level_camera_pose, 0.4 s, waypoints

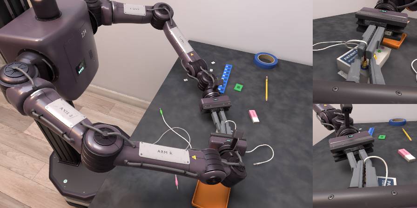R 240 635 488, 17 22 96, 99 0 -17, 3. L 239 661 497, 16 23 -96, -99 0 -17, 15. Camera 706, 0 73 68, 100 0 0
R560659372517522596599500483003 L560665374516523404401500483015

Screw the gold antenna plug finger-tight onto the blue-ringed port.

R560659372517521596598500483001 L559665374569523431430500429015
